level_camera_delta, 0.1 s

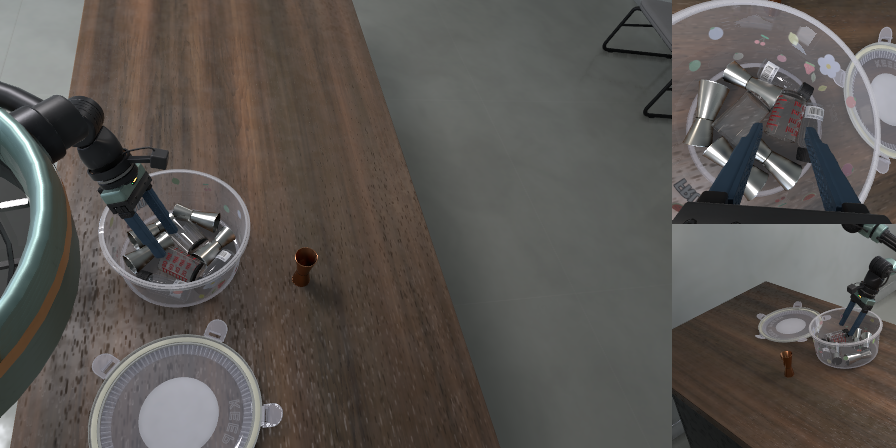R -171 773 476, 46 86 -24, -14 -20 -97, 50. Camera 1706, 14 81 57, 98 -17 0

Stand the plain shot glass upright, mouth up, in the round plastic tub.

R504492507481466512500
